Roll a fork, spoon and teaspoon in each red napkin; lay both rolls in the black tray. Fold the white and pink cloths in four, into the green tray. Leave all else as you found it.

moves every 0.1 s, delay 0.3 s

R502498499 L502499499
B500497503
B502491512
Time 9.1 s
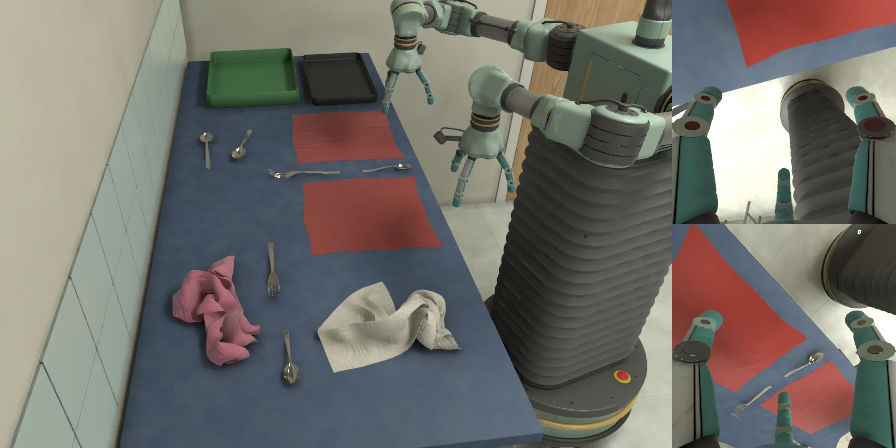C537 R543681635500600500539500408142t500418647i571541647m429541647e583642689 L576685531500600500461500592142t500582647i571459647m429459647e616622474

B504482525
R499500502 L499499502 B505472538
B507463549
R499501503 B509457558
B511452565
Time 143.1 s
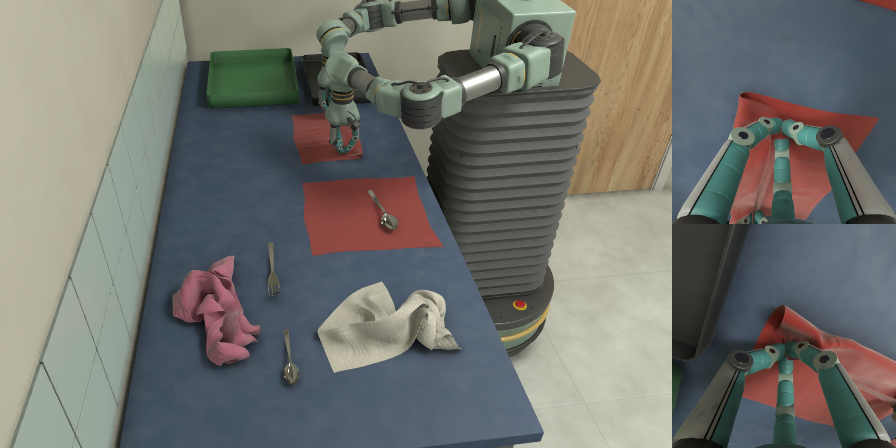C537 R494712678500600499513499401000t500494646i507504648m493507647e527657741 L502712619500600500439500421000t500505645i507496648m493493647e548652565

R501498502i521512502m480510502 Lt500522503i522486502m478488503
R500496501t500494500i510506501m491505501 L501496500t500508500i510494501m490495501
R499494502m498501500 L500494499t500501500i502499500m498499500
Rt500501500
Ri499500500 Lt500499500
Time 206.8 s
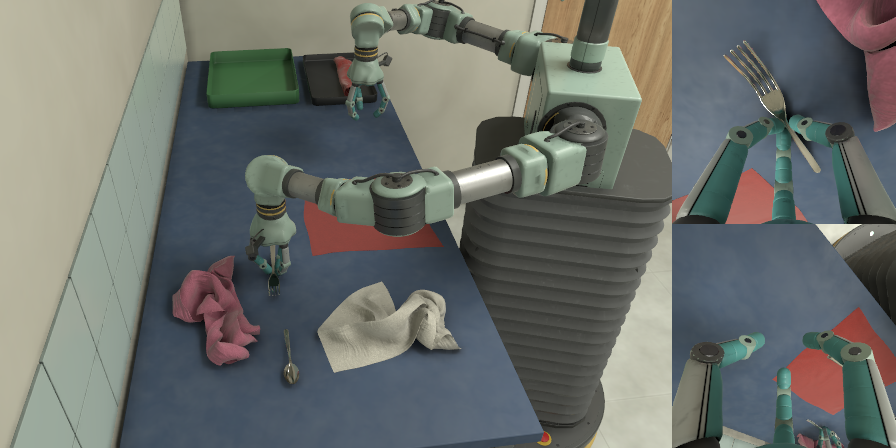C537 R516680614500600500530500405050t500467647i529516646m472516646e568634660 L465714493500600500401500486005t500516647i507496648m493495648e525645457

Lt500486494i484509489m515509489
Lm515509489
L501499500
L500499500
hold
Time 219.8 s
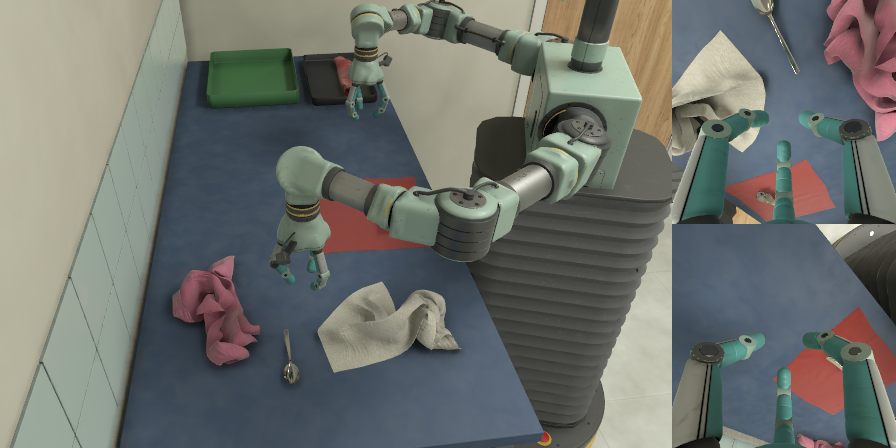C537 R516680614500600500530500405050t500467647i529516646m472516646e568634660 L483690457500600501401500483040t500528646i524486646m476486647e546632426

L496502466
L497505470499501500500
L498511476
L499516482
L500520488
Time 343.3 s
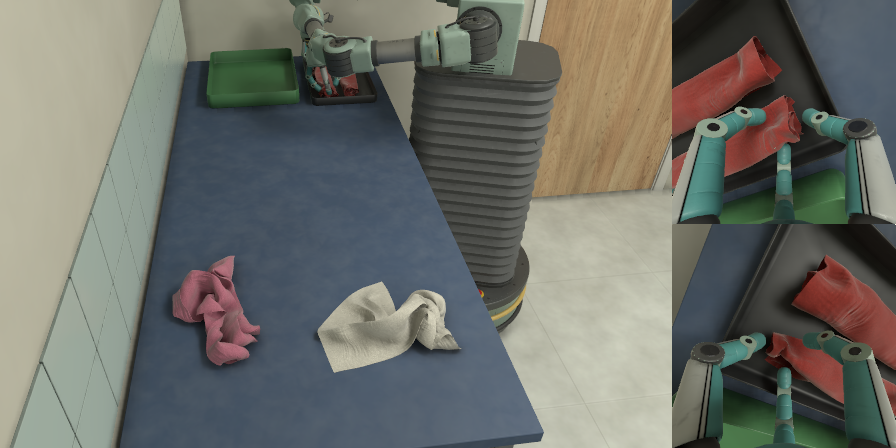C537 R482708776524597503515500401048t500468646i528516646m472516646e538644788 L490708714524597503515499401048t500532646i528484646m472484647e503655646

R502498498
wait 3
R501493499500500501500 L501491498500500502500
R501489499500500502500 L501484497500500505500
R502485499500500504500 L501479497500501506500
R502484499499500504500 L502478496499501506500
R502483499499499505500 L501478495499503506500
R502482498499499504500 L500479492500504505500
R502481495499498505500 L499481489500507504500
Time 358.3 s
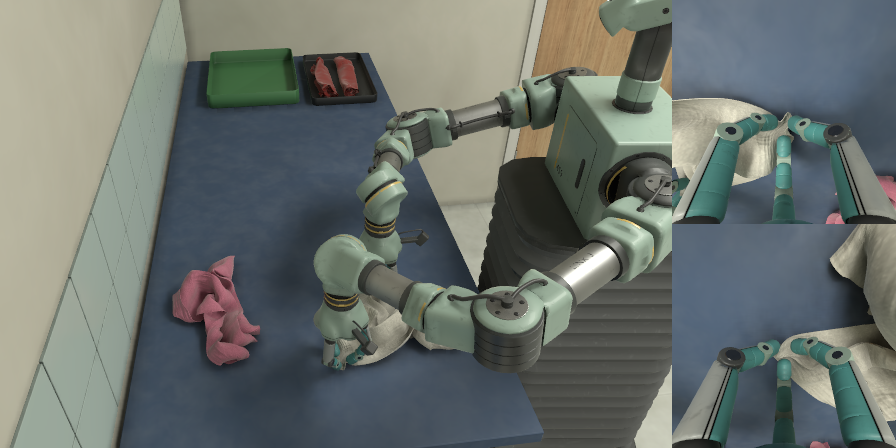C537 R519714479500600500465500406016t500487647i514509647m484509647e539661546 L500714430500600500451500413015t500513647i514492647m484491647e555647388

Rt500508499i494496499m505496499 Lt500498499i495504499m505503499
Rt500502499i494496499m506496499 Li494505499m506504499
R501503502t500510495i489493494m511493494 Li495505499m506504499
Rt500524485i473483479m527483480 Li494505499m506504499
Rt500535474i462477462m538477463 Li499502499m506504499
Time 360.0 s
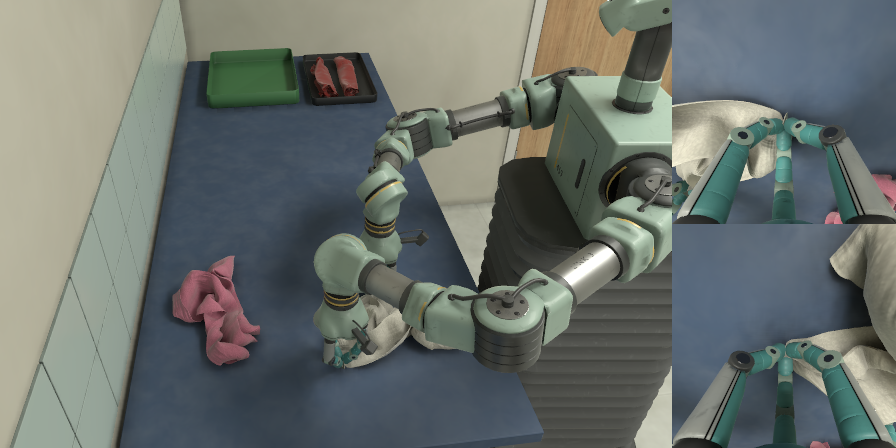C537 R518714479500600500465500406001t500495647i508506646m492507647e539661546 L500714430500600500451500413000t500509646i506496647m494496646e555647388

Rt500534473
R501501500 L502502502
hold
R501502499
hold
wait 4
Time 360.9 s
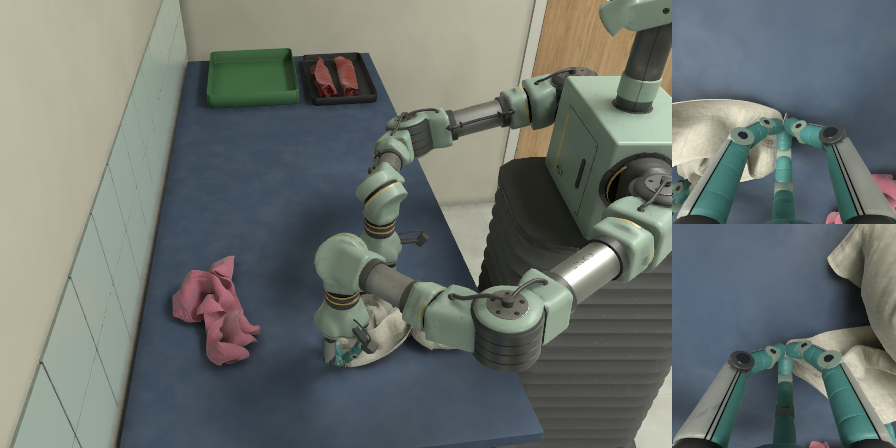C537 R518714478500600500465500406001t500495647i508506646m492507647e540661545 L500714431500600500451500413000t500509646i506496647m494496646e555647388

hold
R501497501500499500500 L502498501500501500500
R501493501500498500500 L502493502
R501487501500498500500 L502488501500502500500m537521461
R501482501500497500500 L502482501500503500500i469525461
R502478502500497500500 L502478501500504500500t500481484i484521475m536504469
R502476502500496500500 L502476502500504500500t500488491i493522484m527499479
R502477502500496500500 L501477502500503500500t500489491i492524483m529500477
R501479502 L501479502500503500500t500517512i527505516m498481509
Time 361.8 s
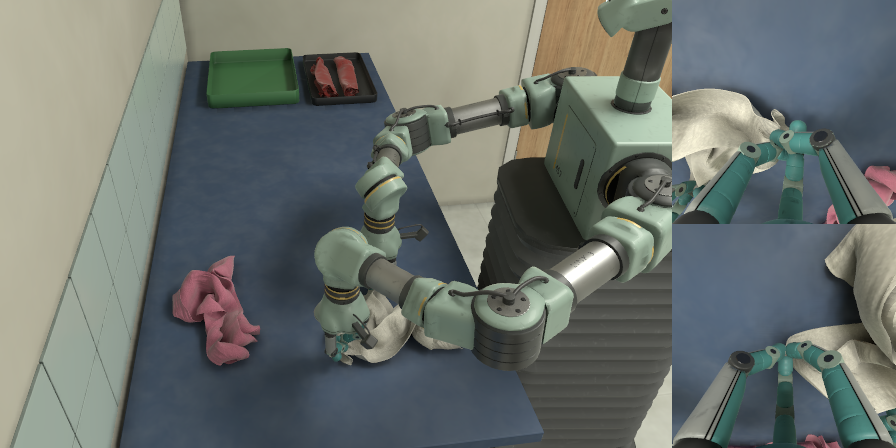C537 R518710478500600500468500405001t500495647i507506646m492507647e539659546 L500709431500600500449500414017t500490635i478494631m501518634e556645387

R501483502500498500500 L501482501
R501486502500498500500 L501485501500502500500i526505514
R501491501
R501495501
hold
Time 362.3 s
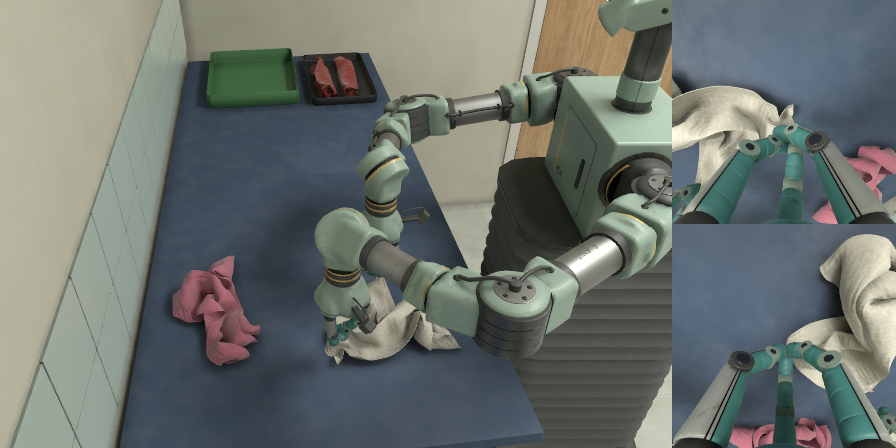C537 R518701479500600500472500404001t500495647i507506646m492507647e538652546 L500700431500600500445500417007t500496643i486494638m492513645e556639387

Li517503508m506487501
Lm506488501
hold
Li516503507
hold
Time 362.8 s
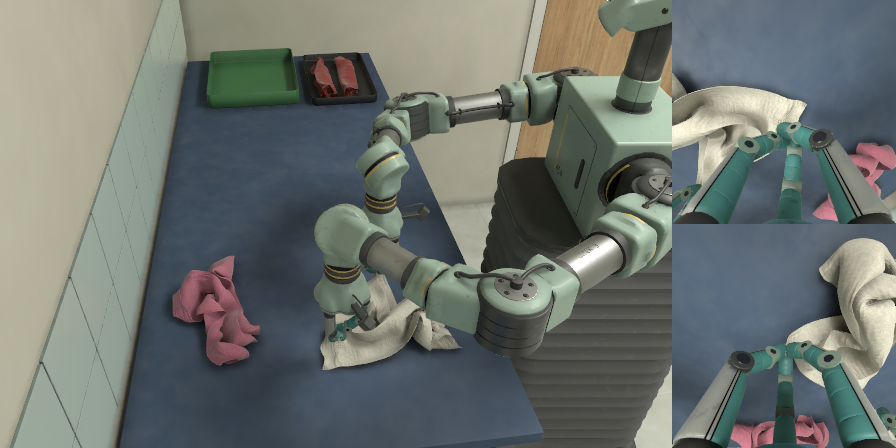C537 R518699479500600500473500404001t500495647i507506646m492507647e537650546 L500699431500600500444500417003t500499644i488494639m490511646e556638387

Li515503506
Lt500503501i514504505m507490500
hold
Li513504505m508491500
Lt500502501i512504505m509491500
hold
hold
hold
hold
hold
Lt500503501
hold
hold
Lt500502501i511504505m509491499
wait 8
Li511503505
hold
Lt500503501
Lm509492499
hold
hold
L501499501500501500500t500504502i509498505m506496500
L500499502t500516504i519492507m496490502
L499500502500502500500t500527504i533484508m482482503
L499501502t500535503i536482506m475477502
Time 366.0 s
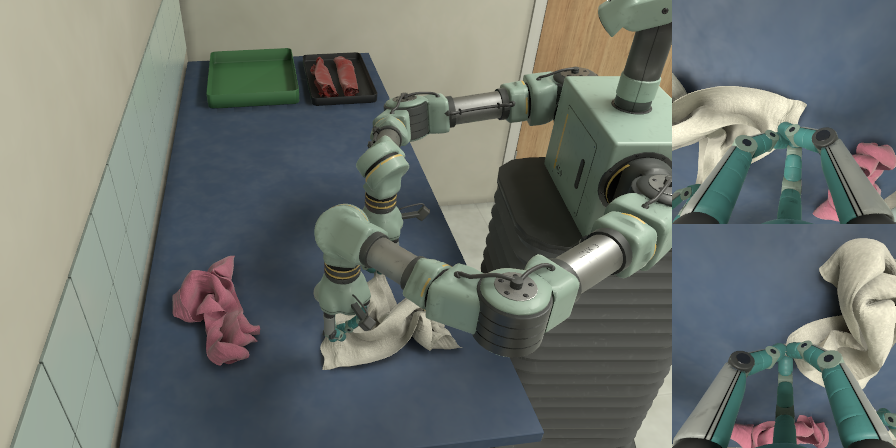C537 R518699479500600500473500404001t500495647i507506646m492507647e537650546 L500699431500600500444500417002t500500644i489494639m490511645e556638387

L499502502499502500500t500526500i529491501m481480500
L499503502i517498500m490486499
L498504502500502500500t500505499
L498505502500502500500i503501500
L499506503i501501500
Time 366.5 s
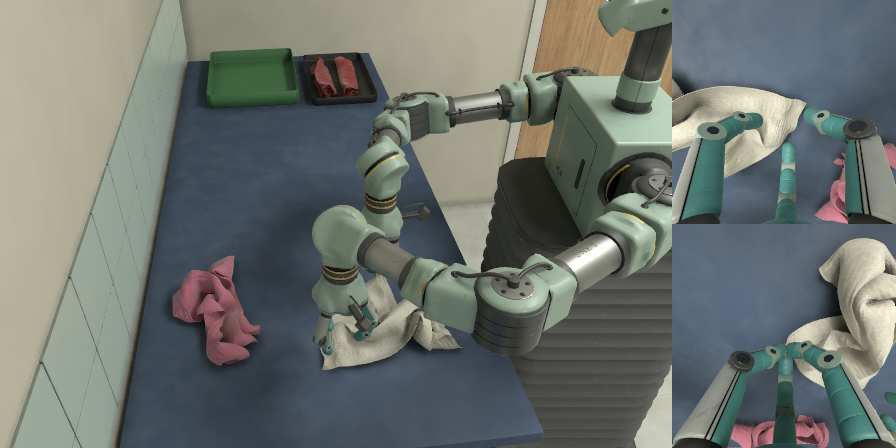C537 R518699479500600500473500404001t500495647i507506646m492507647e537650546 L499700432500600500442500419055t500537647i528478646m468487647e555639388

L499507503500501500500t500499500i500501500m500499500
L499508502500501500500
L499508502
L499509502500502500500i500501500m501499500
L499509502
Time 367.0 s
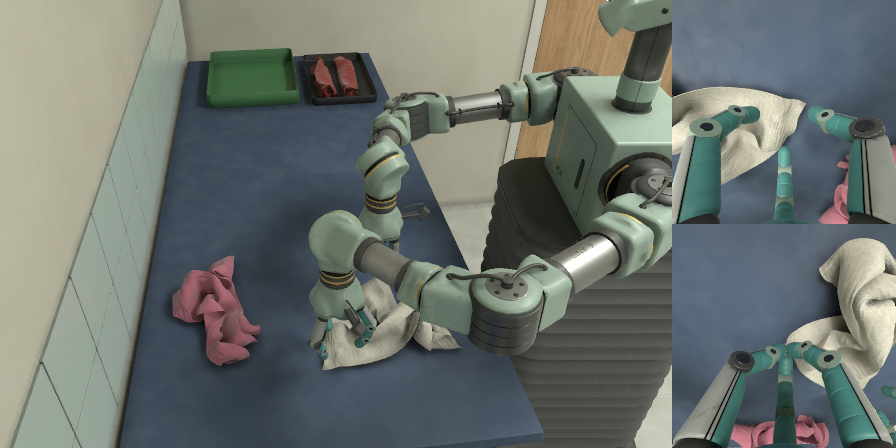C537 R518699479500600500473500404001t500495647i507506646m492507647e537650546 L498704432500600500440500420061t500539647i533480646m466482647e554640389

L500509502
L500508502
L500507501
L501507501
L501507501
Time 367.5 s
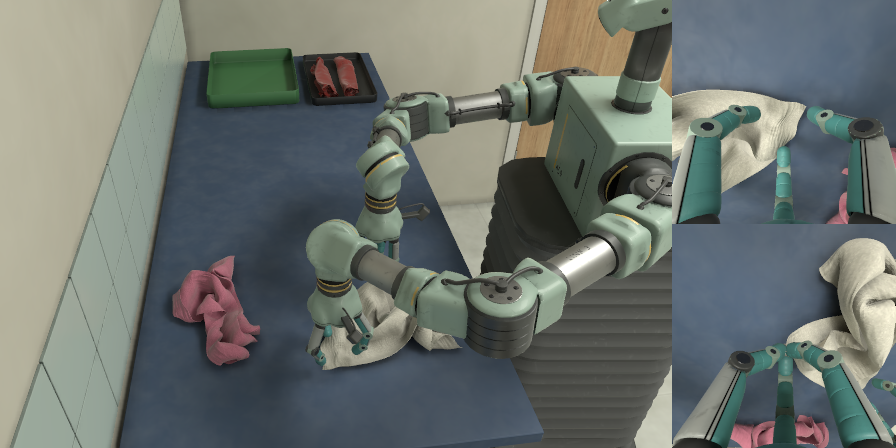C537 R518699479500600500473500404001t500495647i507506646m492507647e537650546 L497708433501600500438501421060t500538647i533481646m467481647e553643390

L501506501
L501504501
L501504501
L502504501
L502503501
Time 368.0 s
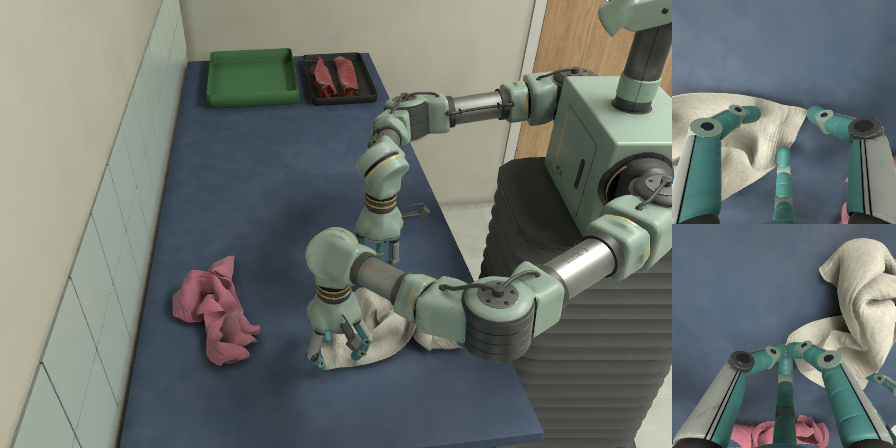C537 R518699479500600500473500404001t500495647i507506646m492507647e537650546 L497712433501600500438501421060t500538647i533481646m467481647e553645391

L501501501
L501500501
hold
Lm499500500
Li499500500
Lt500496500i496502500m503503500
Lt500488500i490506500m510506500
Lt500488500i490506500m510506500
L502500501t500489500i490506500m510506500
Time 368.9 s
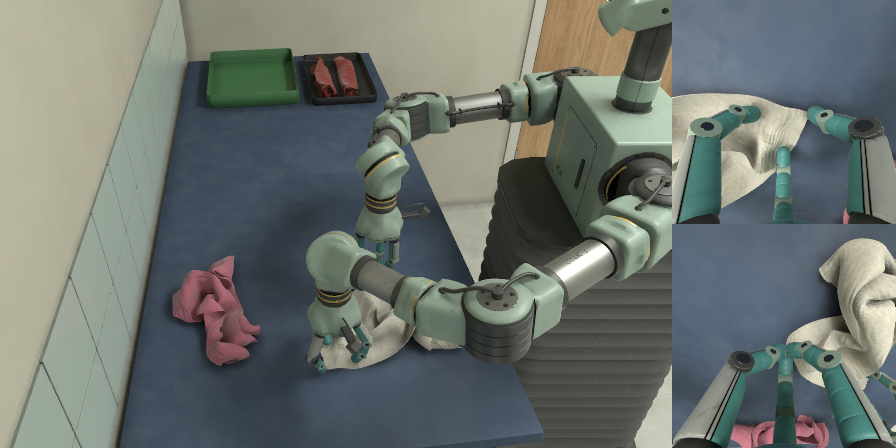C537 R518699479500600500473500404001t500495647i507506646m492507647e537650546 L497714433500600501438501421060t500538647i533481646m468481647e553647391

Lt500495498i494503498m506503498
Lt500488495i485508493m515509493
Lt500482492i478512488m522513488
L501498501t500484493i480511489m520512489
Lt500490496i488507494m512507494
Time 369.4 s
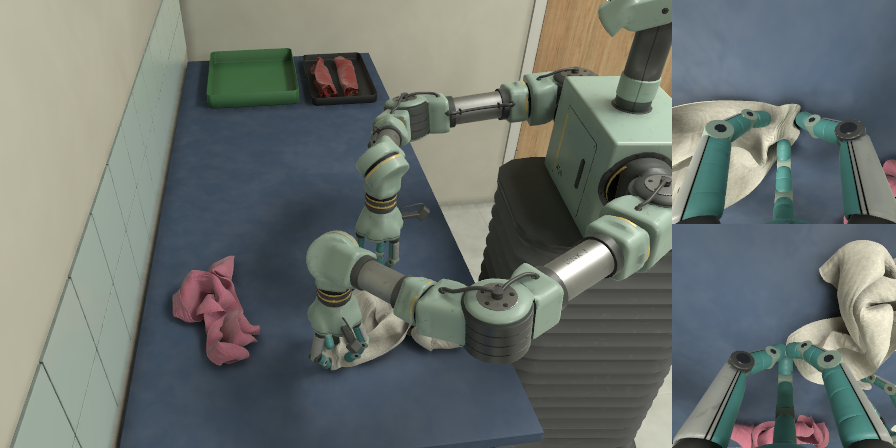C537 R518699479500600500473500404001t500495647i507506646m492507647e537650546 L497714433500600501438501421033t500524646i522488646m479488646e553647391

Lt500495499i495503499m506503498
Lt500499501i499501501m502501501
L502498502t500500501i501499502m500499502
Lt500501501i502499502m498499502
L502499502t500501502i503498503m497498503
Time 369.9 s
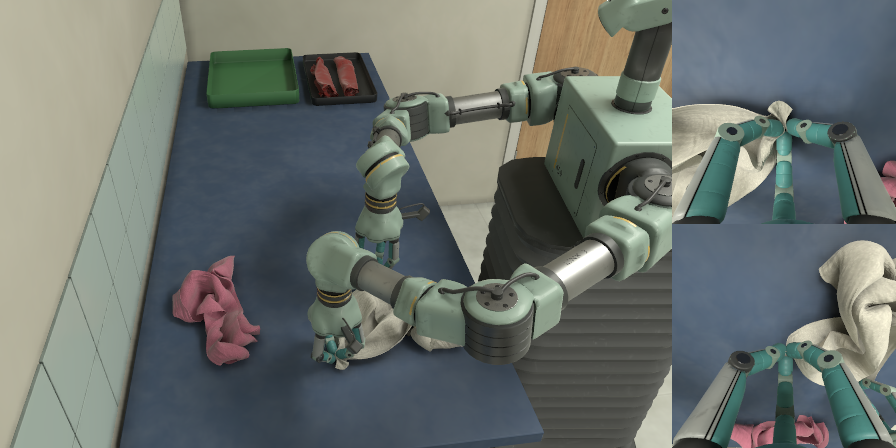C537 R518699479500600500473500404001t500495647i507506646m492507647e537650546 L497714433500600500438501421004t500512643i508495641m492496641e553647391

Lt500502502i504498503m496498503
Lm497498502
Lt500501501
hold
Li502499501m499499501
hold
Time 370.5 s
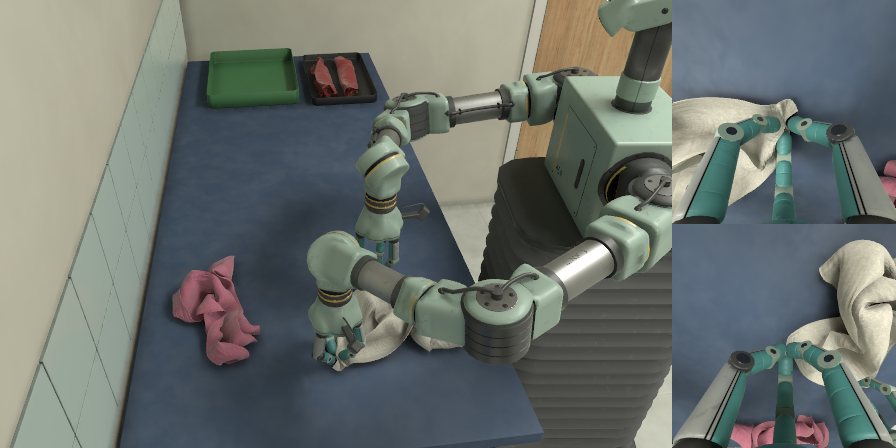C537 R518699479500600500473500404001t500495647i507506646m492507647e537650546 L497714433500600500438501421011t500514645i512493645m488493645e553647391

Lm499499501
hold
Lt500499500i499500500m501500500
Lt500493497i492505496m508505496
Lt500487493i484509490m516509490
Lt500484491i480512486m520512486
Li483510489m517510488
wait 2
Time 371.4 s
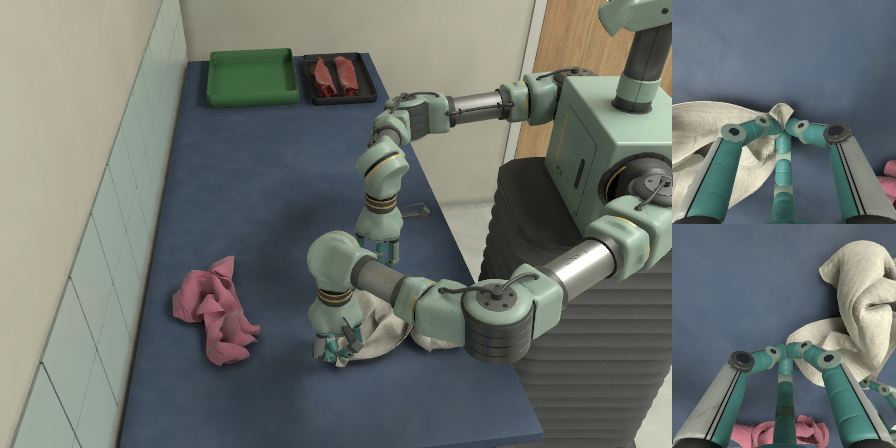C537 R518699479500600500473500404001t500495647i507506646m492507647e537650546 L497714433500600500438501421002t500510643i508495642m492495643e553647391

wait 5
R501494501500499500500 L502492501500501501500
R501490502500498500500 L502486501500502501500
R501486502500497500500 L502480501500502500500
R502485503500496500500 L502478501500502500500
R501483504500495500500 L502474502500503500500
R501481505500495500500 L502472502500504500500
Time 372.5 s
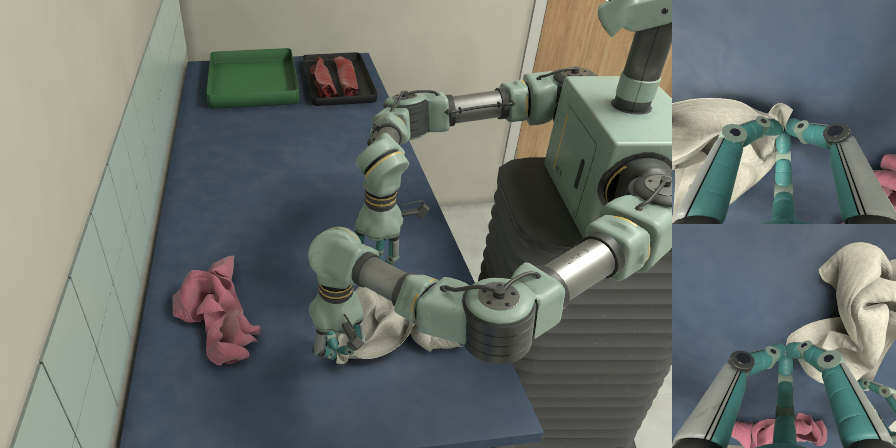C537 R518697479500600500475500403001t500495647i507506646m492507647e537649546 L497712433500600500437500422002t500510644i507495643m492495643e553646390

R502479506500494500500 L502468503499504500500
R502477506500493500500 L502466504499504500500
R502476507500492500500 L502463506500505500500
R502476508500492500500 L503462507500506500500
R502476509500492500500 L503463508500507500500
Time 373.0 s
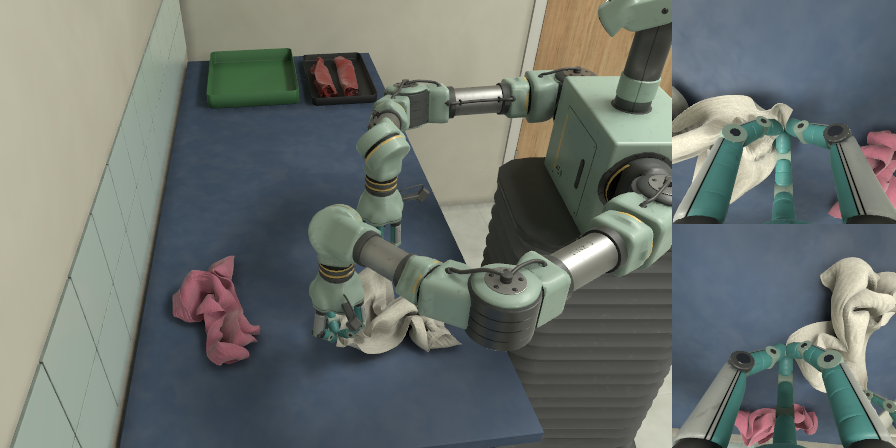C537 R518689481500600500483500402001t500495647i507506646m492507647e537643547 L498700434500600500433500426002t500510644i507495643m492495643e553639390

R502476509500492500500 L503464509500507500500
R501478508500493500500 L502467509500506500500
R501480507500494500500 L502469508500505500500
R502482506500495500500 L503473507500504499500
R502484505500495500500 L502476506500504500500
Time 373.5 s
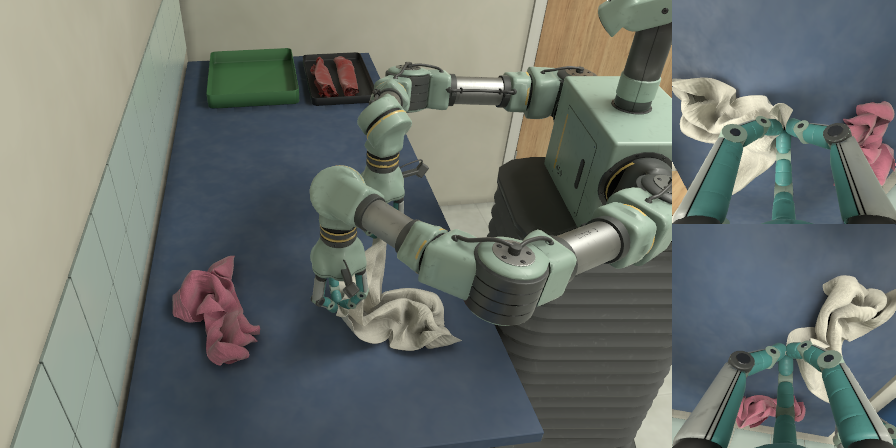C537 R519678484500600500496500400001t500495647i507506646m492507647e537633551 L498682437500600500425500433002t500510644i507495643m492495643e553627392

R502485505500495500500 L502479505500504500500
R501488505500496500500 L502482505500503500500
R501492504 L502487503500502500500
hold
hold
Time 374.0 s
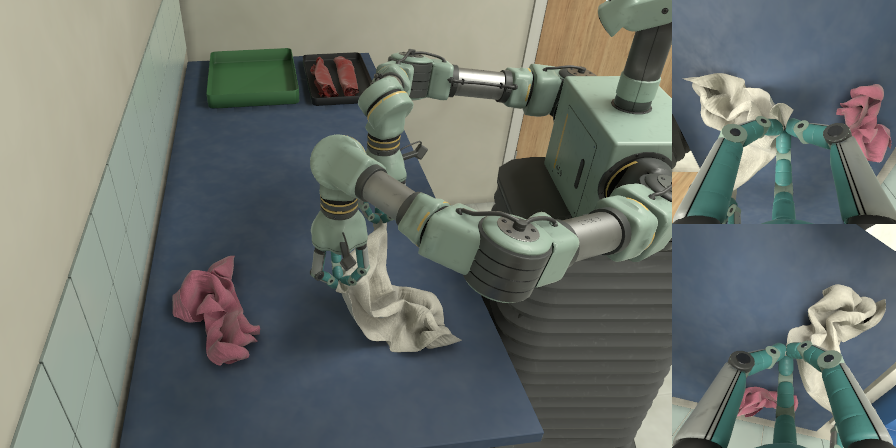C537 R519672486500600500503500400001t500495647i507506646m492507647e537628552 L499672439500600500422500438002t500510644i507495643m492495643e553621394

hold
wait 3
R502492502500498501500 L502492502500501501500
R502485503500497502500 L502485503500502502500
R503479505501497503500 L503479504501502503500
R503477506502497503500e502486499 L503477504501503504500
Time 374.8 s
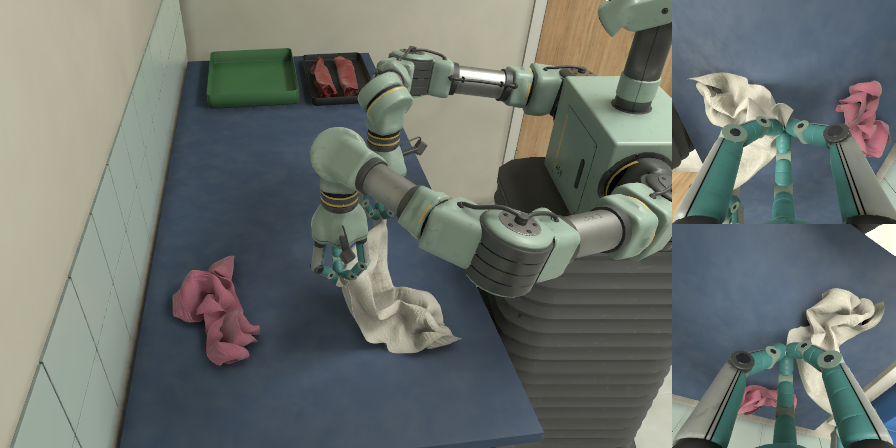C537 R519670487500600501504501400001t500495647i507506646m492507647e537627552 L499670440500600500421500439002t500510644i507495643m492495643e553619395

R503475506502496504500e503483500 L503475504501503504500
R502473505502495504500 L503472504501504504500
R503470506502495505500 L503470504501504504500
R503467508502494505500 L504466505502504505500
R503463509503494505500 L504464506502504506500
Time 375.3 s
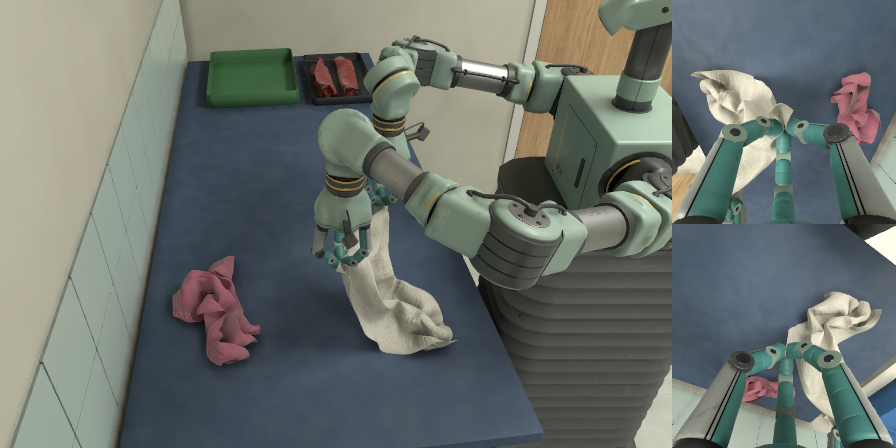C537 R519662488496600502509503400001t500495647i507506646m492507647e538620553 L499662441495600502419497442002t500510644i507496643m492495643e554614394

R503461509503494505500 L504461506502505506500
R503459510503494506500 L503459508502505506500
R501459512503494506500i462476460 L501459509502504507500
R500459515504495506500m537475460 L499459512502503507500
R498460517504496506500 L497459514502503507500
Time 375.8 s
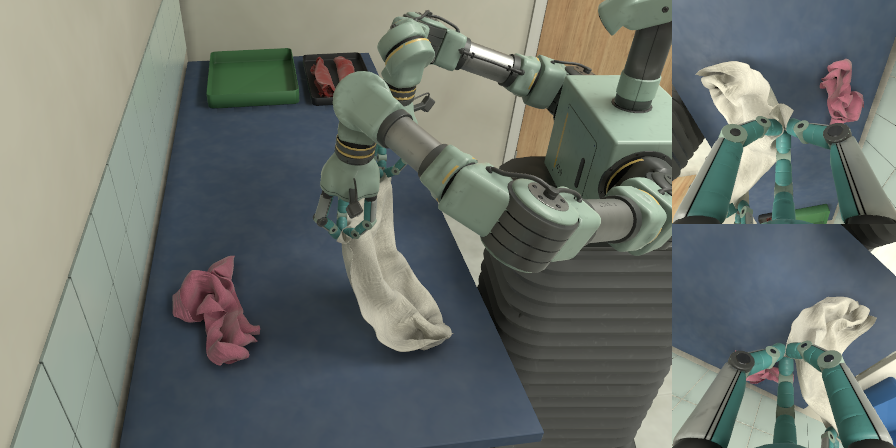C537 R520645491487599506518508402001t500495647i507506646m493507647e544604554 L500645443487599506415491448002t500510644i507496643m493495643e558605394

R498461518503496506500 L497460516502503506500
R497463518503496506500 L497462516501502506500
R498465517503496505500 L497465515501501506500
R498467515503497505500 L497467513501501506500
R499469514503497504500 L498470512502502505500
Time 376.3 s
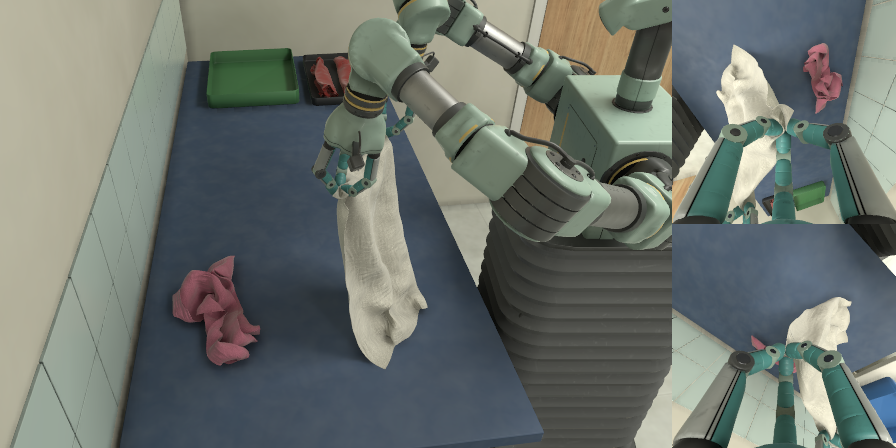C537 R519629497478597510524515404001t500495647i507506646m493507646e550591557 L499629448478597509414485452002t500510644i507496643m493495643e560598398

R499472512503497504500 L498472511502502505500
R499475511502498504500 L498475510501502504500
R499478510502498504500 L498477509501501504500
R499480510502498503500 L499479508501501504500
R500482509502498503500 L500481508
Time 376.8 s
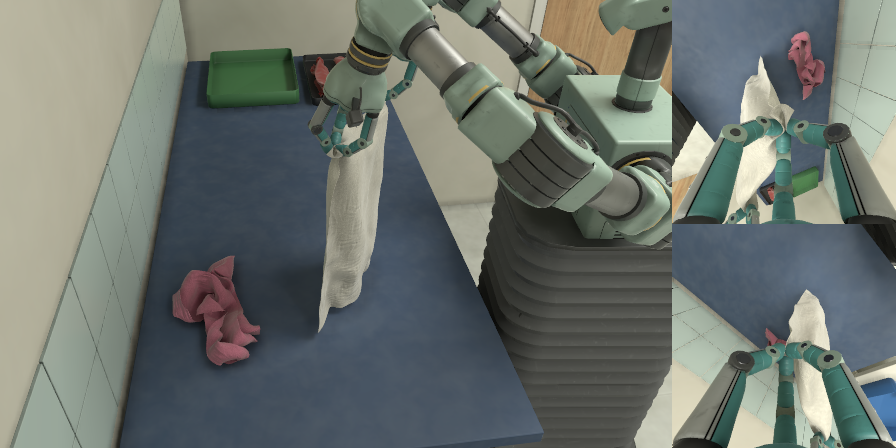C537 R517614504470595513528521406001t500495647i507506646m493507646e558581559 L496614454470595512414479454002t500510644i507496643m493495643e561590404

R500487506 L500487505
L501494502500500501500
L501498501
hold
hold
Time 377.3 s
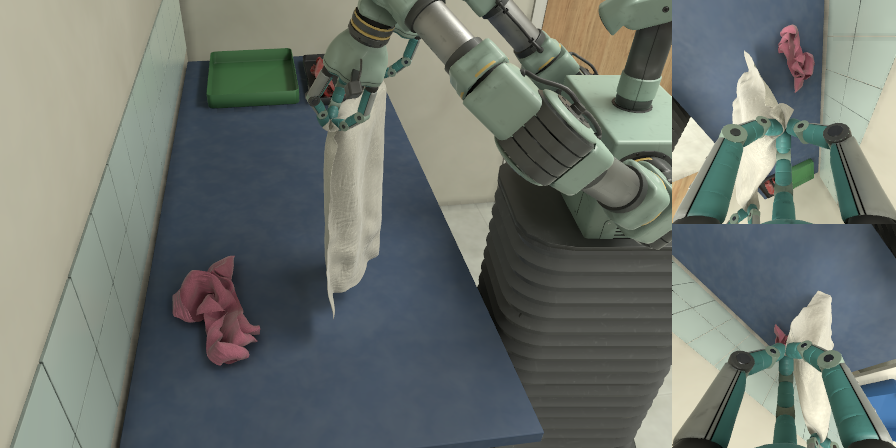C537 R516606508465593514529525408001t500495647i507506646m493507646e563575560 L495605457466593514414475455002t500510644i507496643m493495643e561586409

R502499501
hold
L502499501
R503499501 L503499501
hold
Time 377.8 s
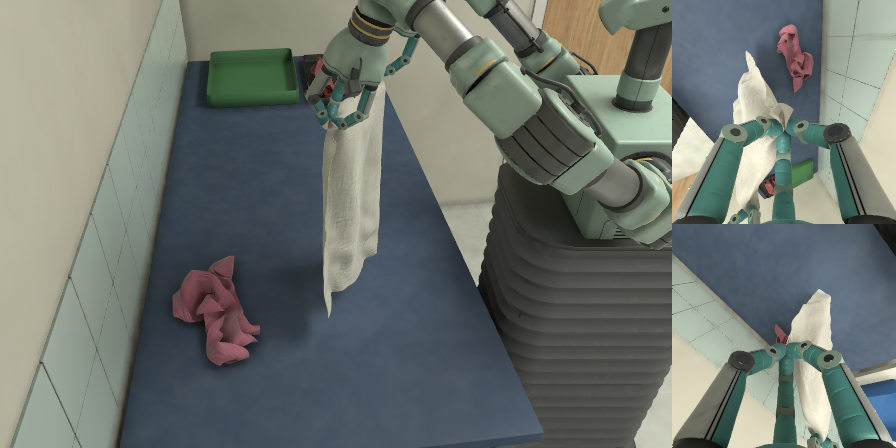C537 R516605508465593514529525408001t500495647i507506646m493507646e563575560 L495605457465593514415475455002t500510644i507496643m493495643e561586409

L502499501
hold
hold
hold
hold
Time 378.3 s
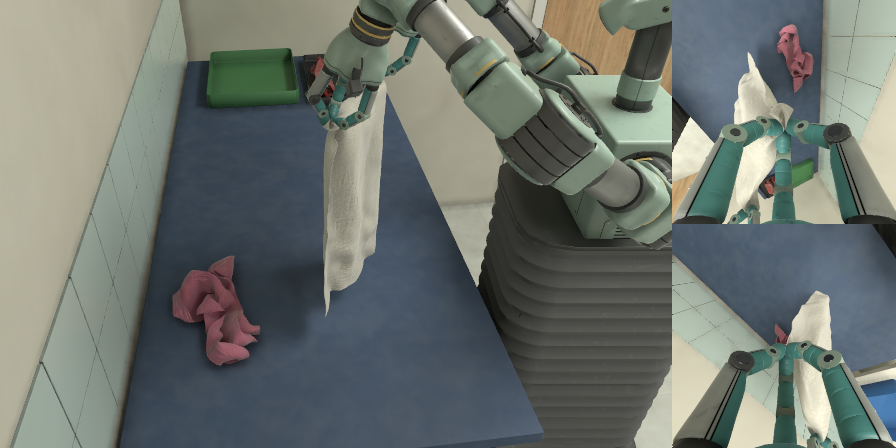C537 R516605508465593514529525408001t500495647i507506646m493507646e563575560 L495605457465593514415475455002t500510644i507496643m493495643e562586409

hold
hold
hold
hold
hold
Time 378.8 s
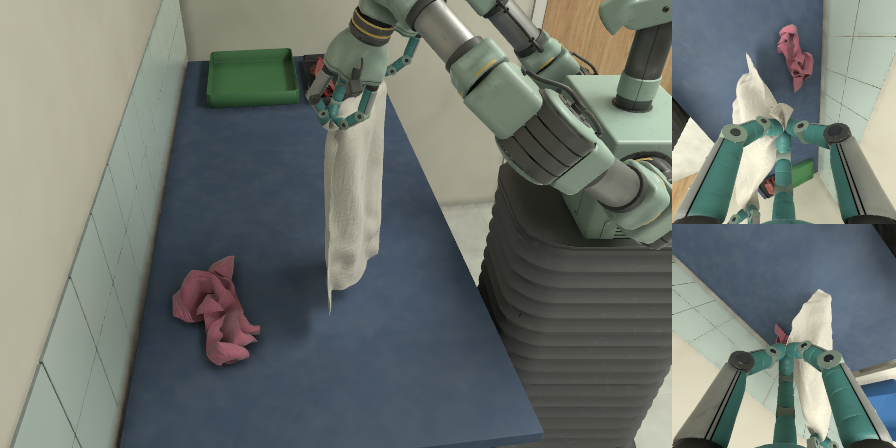C537 R516605508465593514529525408001t500495647i507506646m493507646e563575560 L495605457465593514415475455002t500510644i507496643m493495643e562586409

hold
hold
hold
hold
hold
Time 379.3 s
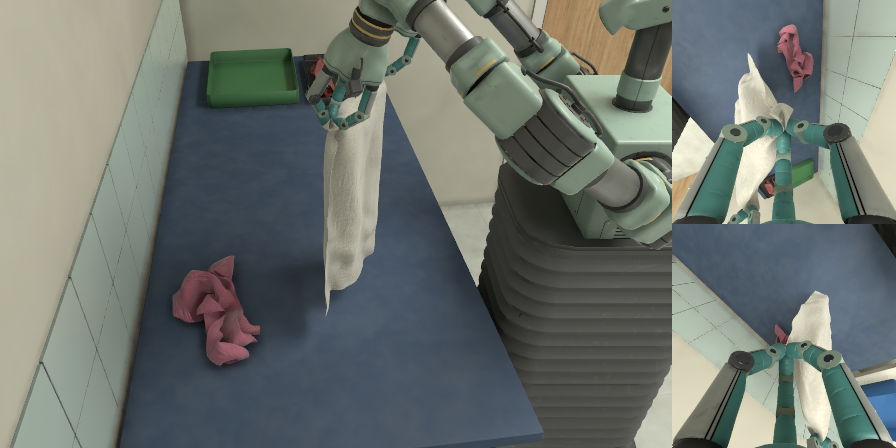C537 R516605508465593514529525408001t500495647i507506646m493507646e563575560 L495605457465593514415475455002t500510644i507496643m493495643e562586409

hold
hold
hold
R500499503 L500499502
R499500505 L499500504
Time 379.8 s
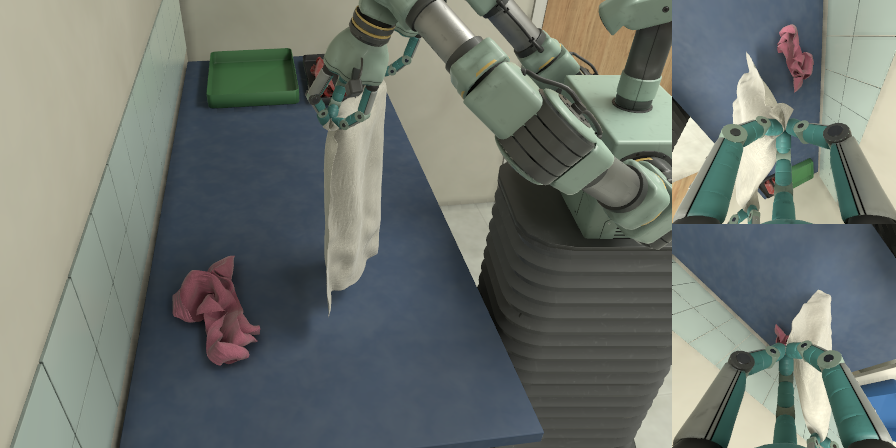C537 R516605508465593514529525408001t500495647i507506646m493507646e563575560 L495605457465593514415475455002t500510644i507496643m493495643e562586409

R497501508500499501500 L498500506500500501500
R495501510 L497501509
R493502513501499502500 L494501511501499502500
R491502516501499503500 L492502514501499503500
R488503521502498504500 L490503517501499504500
R486504525502498504500e494512518 L488504521501499504500
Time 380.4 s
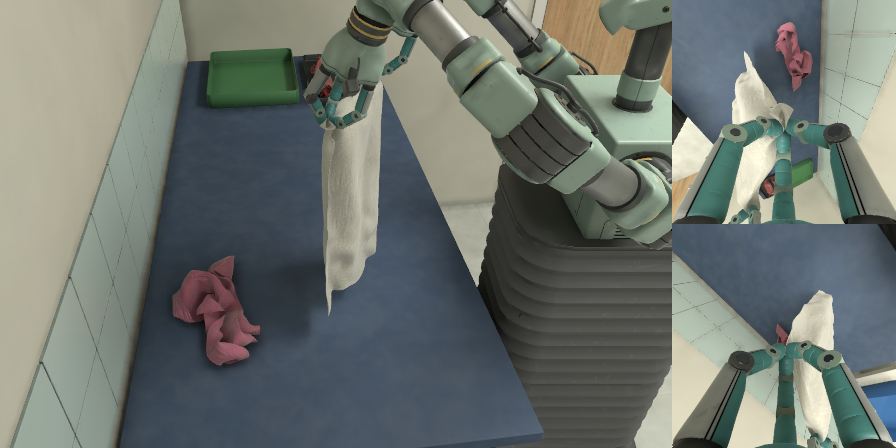C537 R514606511464592514530526408001t500495647i507506646m493507646e562576562 L494606459464592514415474455002t500510644i507496643m493495643e561586410

R483505529502497504500e494513521 L485505525501499505500
R481506531502497504500 L483506527501499505500
R479506533502497505500 L482506529502499506500
R479507534502497506500 L481507529502499506500
R479507534502497506500 L481506528502499506500
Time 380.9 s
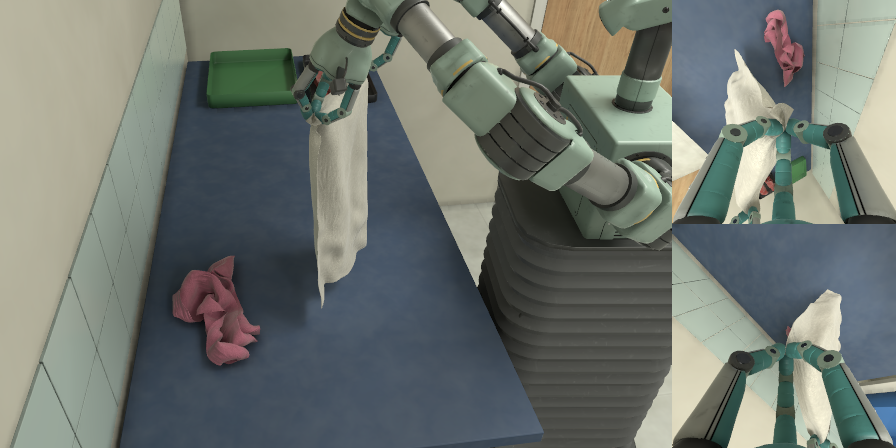C537 R507608521459590516531530410001t500495647i507506646m493507646e561579570 L487608468459590515417470453002t500510644i507496643m493495643e557588415

R479506533503497505500m537476460 L483506528501499505500
R481505530502498504500 L484505525501498505500
R483505527502498504500 L485505522501498505500
R486504523502498504500 L487504518502499504500
R489503519502498504500 L490503515501499504500
